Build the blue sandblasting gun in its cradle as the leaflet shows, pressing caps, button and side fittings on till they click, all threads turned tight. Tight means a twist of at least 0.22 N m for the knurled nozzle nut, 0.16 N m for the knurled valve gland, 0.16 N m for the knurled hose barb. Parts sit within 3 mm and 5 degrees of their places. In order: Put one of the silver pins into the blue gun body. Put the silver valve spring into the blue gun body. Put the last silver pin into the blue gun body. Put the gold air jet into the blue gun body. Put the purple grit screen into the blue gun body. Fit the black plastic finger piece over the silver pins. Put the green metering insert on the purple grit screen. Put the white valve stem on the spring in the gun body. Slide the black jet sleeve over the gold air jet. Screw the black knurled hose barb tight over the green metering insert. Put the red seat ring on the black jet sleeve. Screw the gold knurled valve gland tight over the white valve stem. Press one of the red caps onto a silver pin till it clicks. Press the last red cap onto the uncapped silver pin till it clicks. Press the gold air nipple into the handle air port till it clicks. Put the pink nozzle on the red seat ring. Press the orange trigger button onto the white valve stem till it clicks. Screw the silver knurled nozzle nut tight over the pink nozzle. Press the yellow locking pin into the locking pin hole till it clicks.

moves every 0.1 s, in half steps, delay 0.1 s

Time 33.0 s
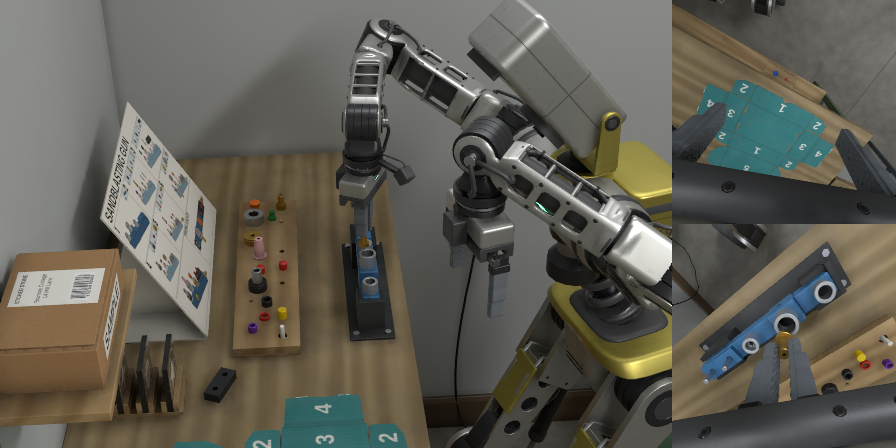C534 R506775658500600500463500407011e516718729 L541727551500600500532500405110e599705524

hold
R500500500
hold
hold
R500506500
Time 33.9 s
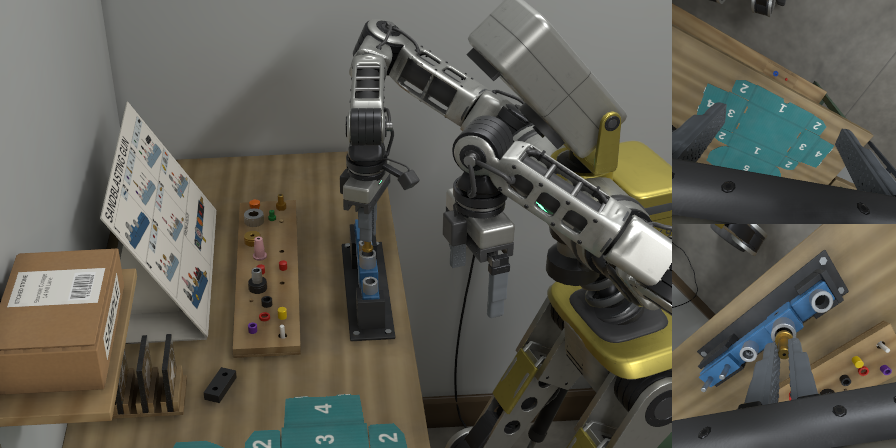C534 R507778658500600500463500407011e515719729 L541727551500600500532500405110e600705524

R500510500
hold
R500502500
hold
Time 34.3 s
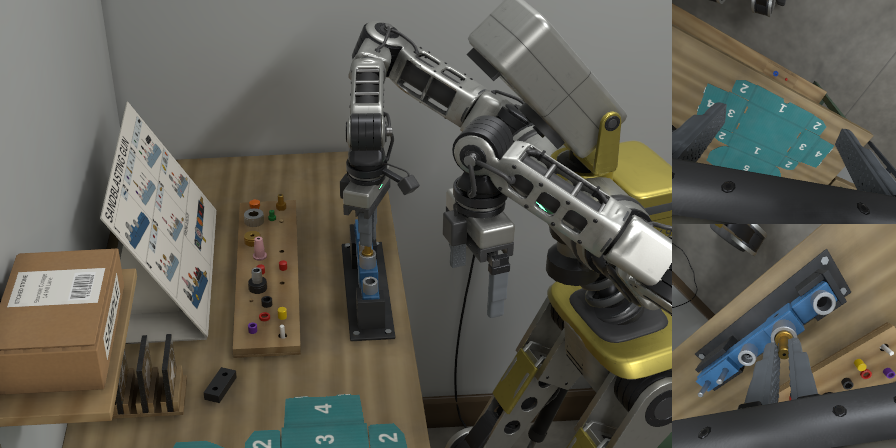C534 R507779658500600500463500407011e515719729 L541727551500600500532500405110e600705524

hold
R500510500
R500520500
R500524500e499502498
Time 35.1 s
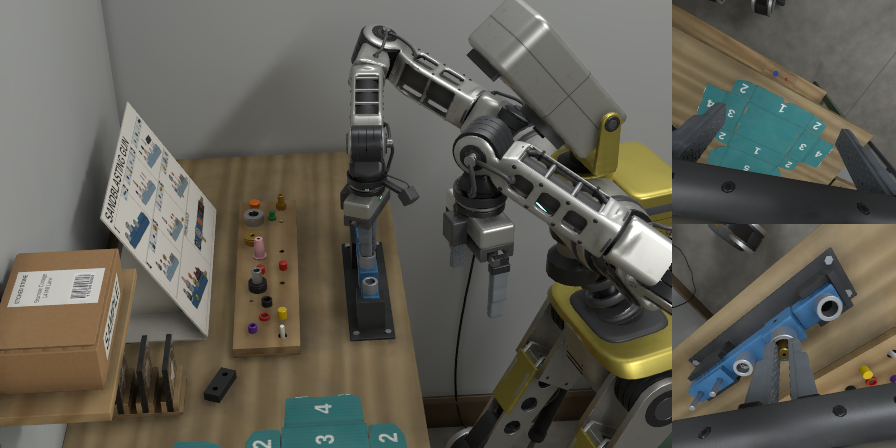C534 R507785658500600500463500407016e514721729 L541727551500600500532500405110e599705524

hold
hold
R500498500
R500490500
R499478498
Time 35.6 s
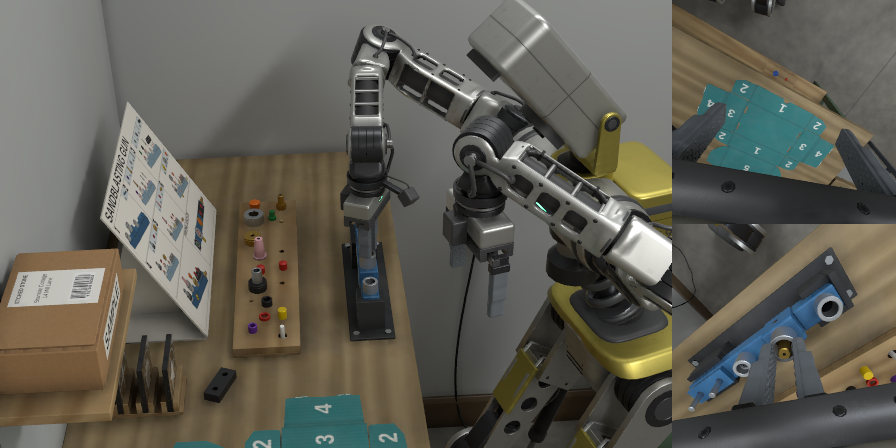C534 R507784658500600500463500407018e514720729 L541727551500600500532500405110e599705524

R491468496
R480468491500500500506
R459482481
R437502469
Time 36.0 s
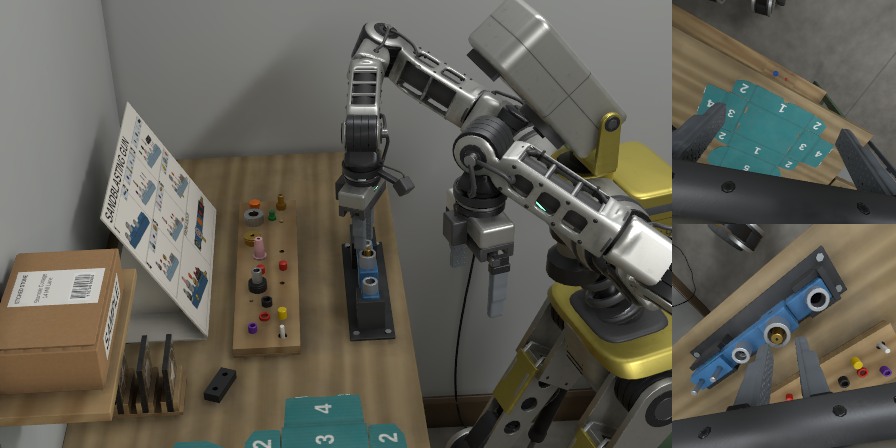C534 R502778656500600500463500407024e513719727 L541727551500600500532500405110e599705524

R418526460e468506447
R406544453e464514435
R401554452e462524429
R398556451e464532425
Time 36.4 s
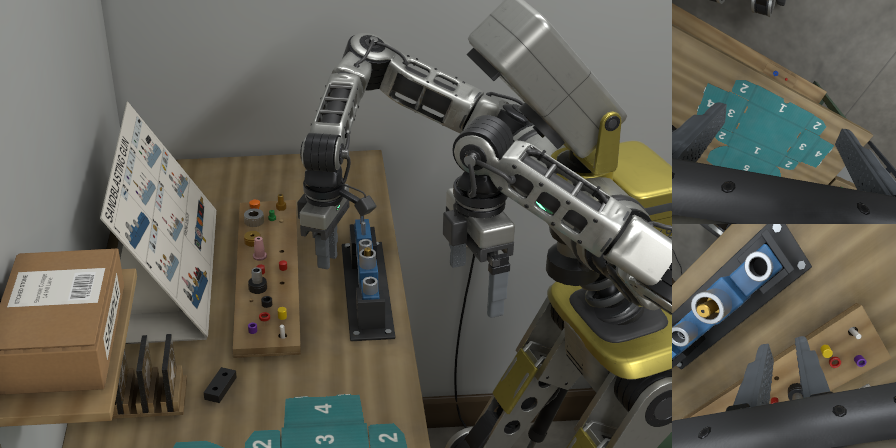C534 R486785647501600500463500407024e508720718 L541727551500600500532500405110e600705524

R398556451e468536421
R401554452
R411548457
R427542463
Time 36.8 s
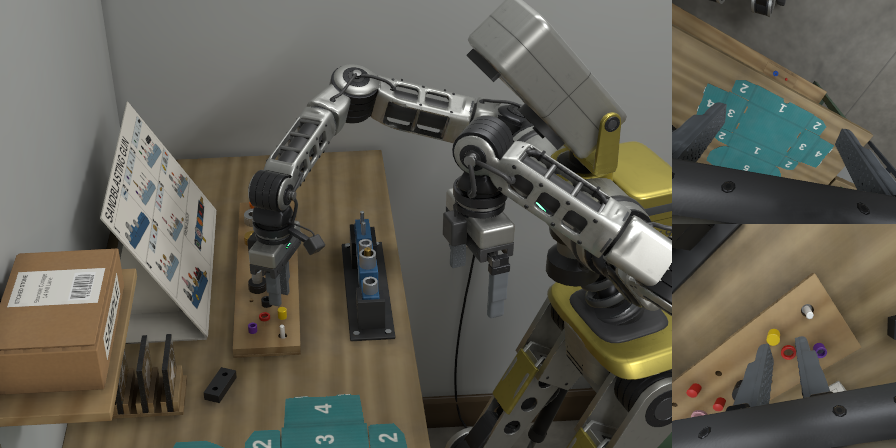C534 R465796637501600500463501407024e501728701 L541727551500600500532500405110e599705524

R449528476
R469516484
R486506492
R496504498
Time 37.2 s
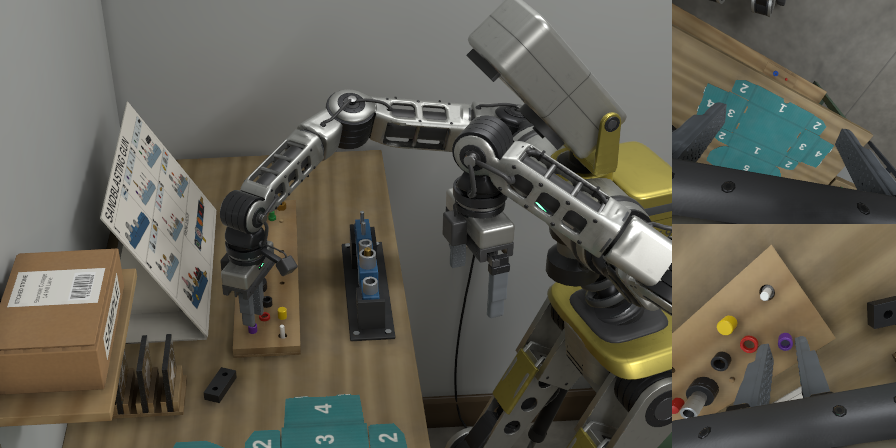C534 R456801632500600500463500407024e499735688 L541727551500600500532500405110e599705524

hold
hold
R500512500
R501524502
R501524502
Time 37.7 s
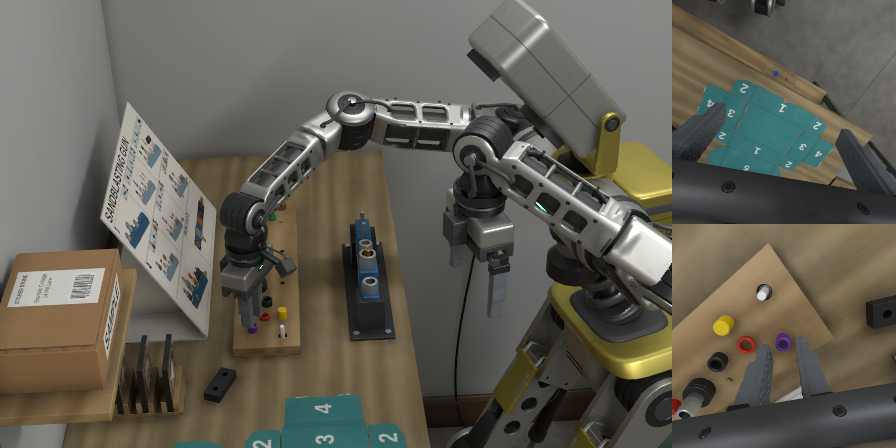C534 R456802632500600500463500407024e499735688 L541727551500600500532500405110e599705524

R498514501
hold
R500502500500500500487
hold
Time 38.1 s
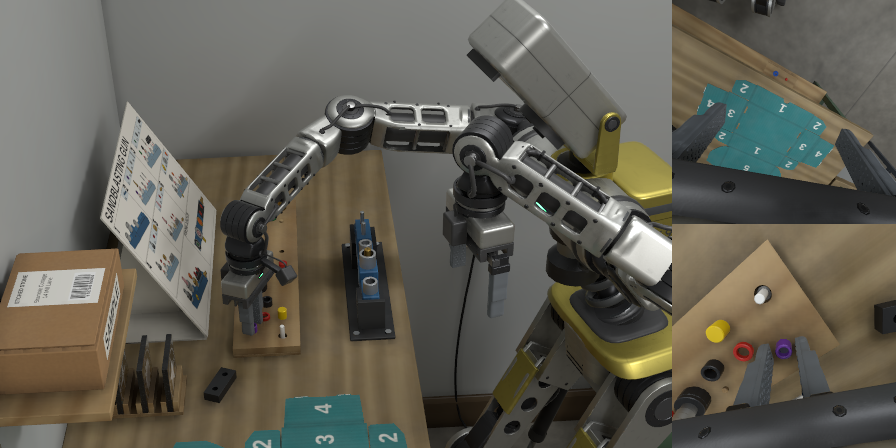C534 R456806632500600500463500407024e499737688 L541727551500600500532500405110e599705524

hold
hold
R500498500500500500495
R500490500
R503476501
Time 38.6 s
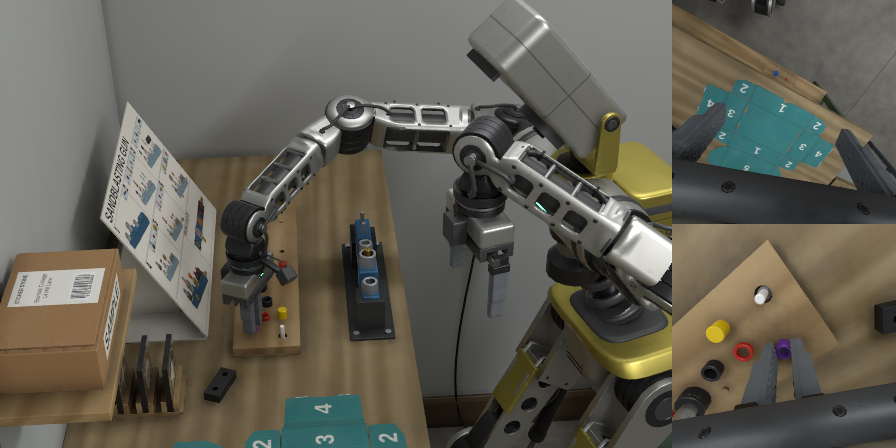C534 R456805632500600500463500407015e499737689 L541727551500600500532500405110e599705524

R514460503
R529448505
R554446511
R579452516e513454554
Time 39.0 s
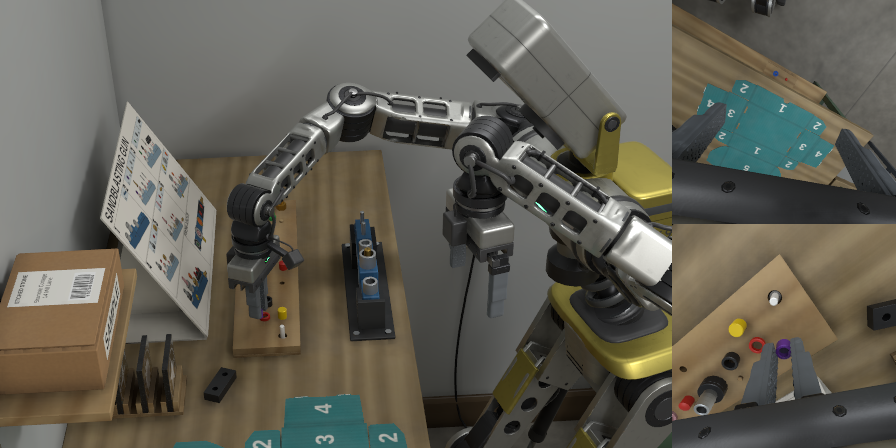C534 R462795634500600500463500407015e500730694 L541727551500600500532500405110e599705524

R601464521e518454562
R617472523
R623478526
R622478524
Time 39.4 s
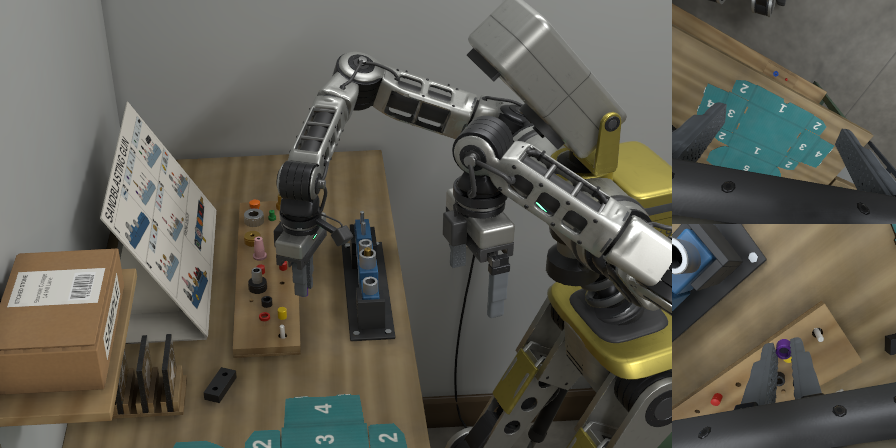C534 R485789638499600500463499407015e504722707 L541727551500600500532500405110e599705524

R614478522
R598480520e519476526
R569488515e514480515
R540494508
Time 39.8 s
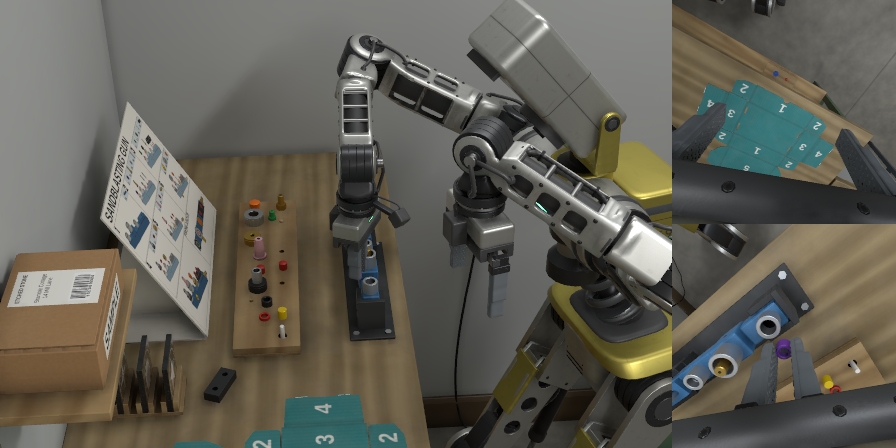C534 R505785643499600500463500407015e508717714 L541727551500600500532500405110e599705524

R518498503
hold
hold
hold
R500506500
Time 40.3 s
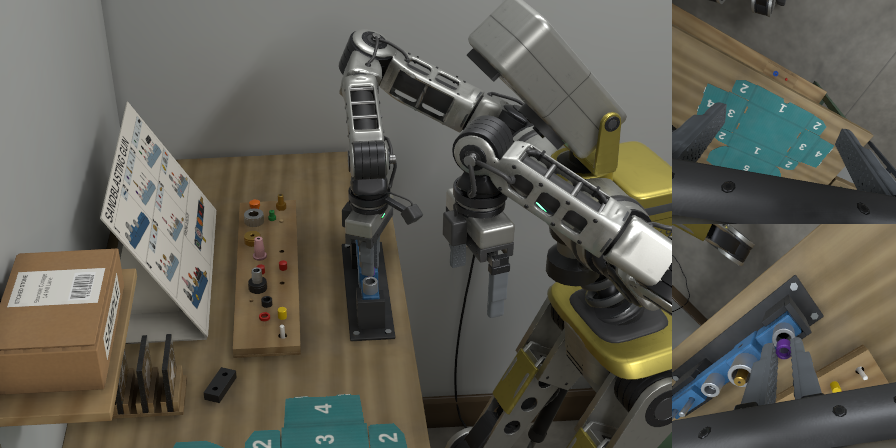C534 R507784643500600500463500407015e508717714 L541727551500600500532500405110e599705524

R500512500
R501516502
R500516500
R500514500
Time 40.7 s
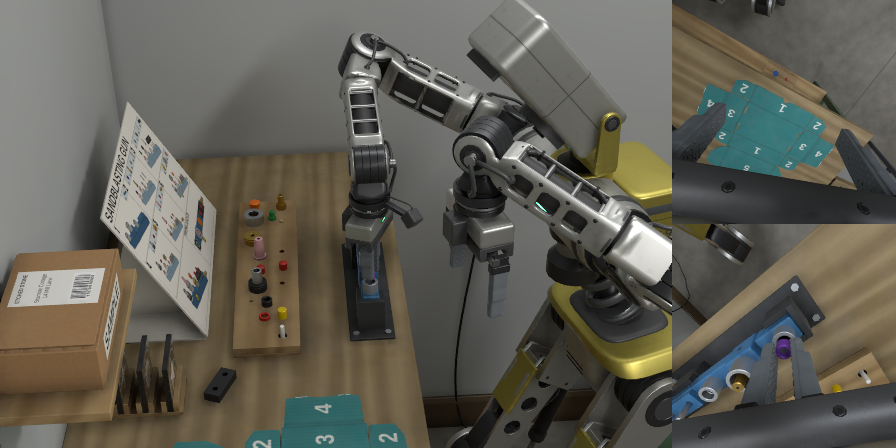C534 R508787643500600500463500407015e508718714 L541727551500600500532500405110e599705524

R500510500
hold
hold
hold
R500504500
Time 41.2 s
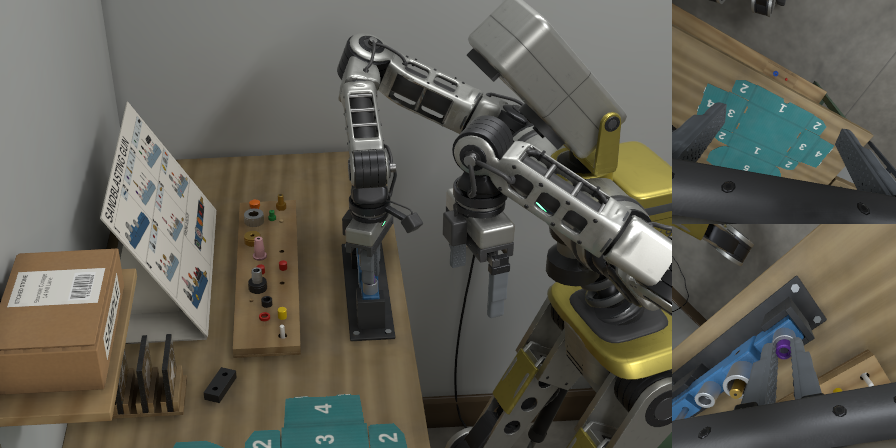C534 R508789643500600500463500407015e507719714 L541727551500600500532500405110e599705524

R500508500501500502510
R500508500501498502507
hold
hold
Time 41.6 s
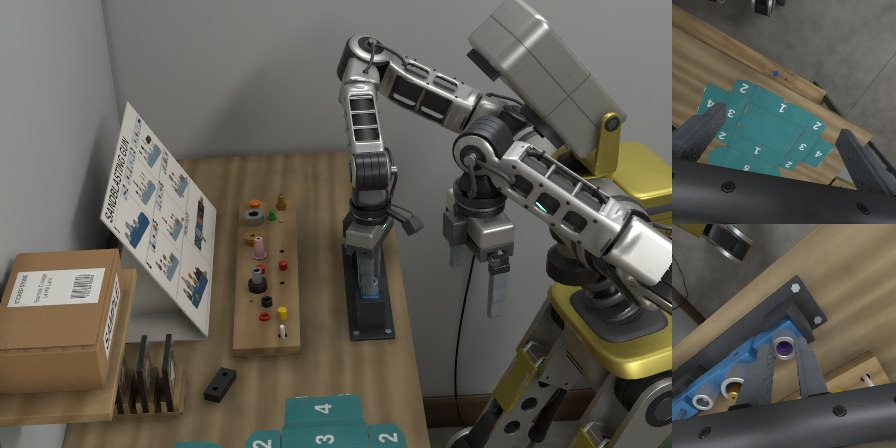C534 R508790643499600500464500407022e507719714 L541727551500600500532500405110e599705524

hold
R497492499499502498500
R492484495499506498500
R480482487497514499500
R466488477494524502516
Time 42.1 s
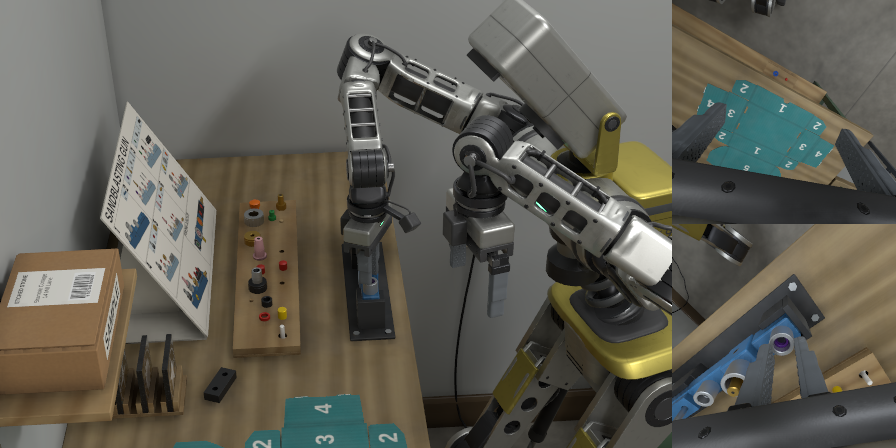C534 R506788643500600500461500408022e507719714 L541727551500600500532500405110e599705524

R442500461489540502500
R422512448487554501500e487506465
R409524439484564501500
R403530434481568500500
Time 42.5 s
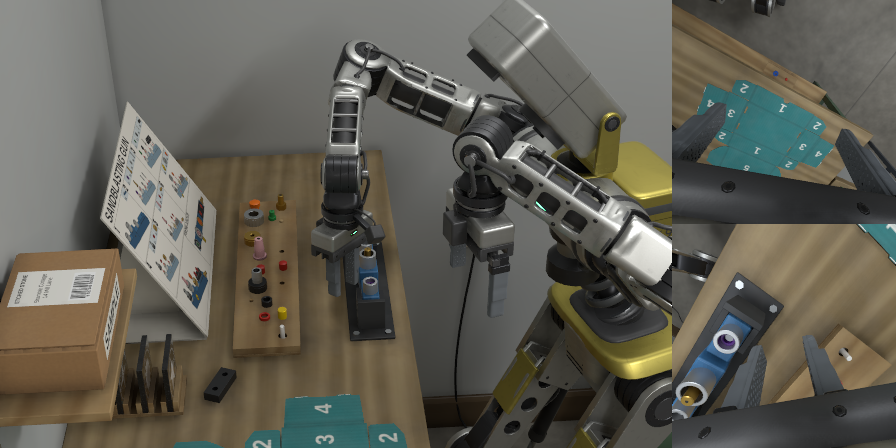C534 R493788634498600492434493425038e506720709 L541727551500600500532500405110e599705524

R403534436482568497500
R404532438481566496500
R404532435480566494500
R402532435477566493500
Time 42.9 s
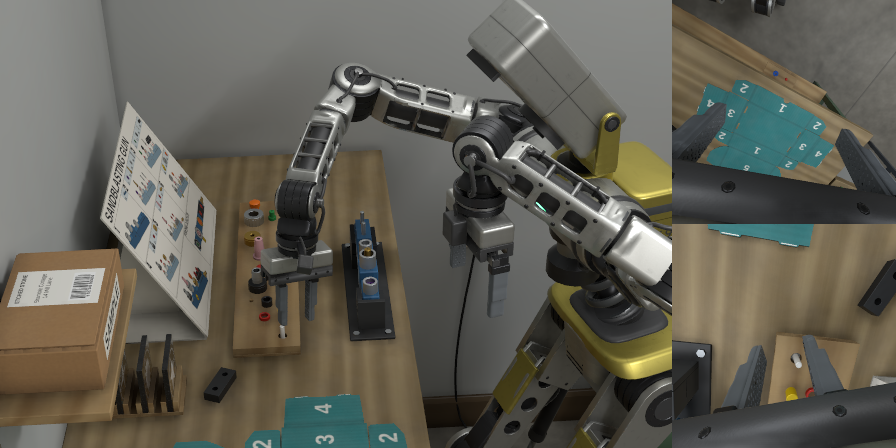C534 R470796618494598480405488472038e501728695 L541727551500600500532500405110e599705524

R400534433477568491500e492544427
R402532435477566491500
R416528442480556491500
R433522455483546492500
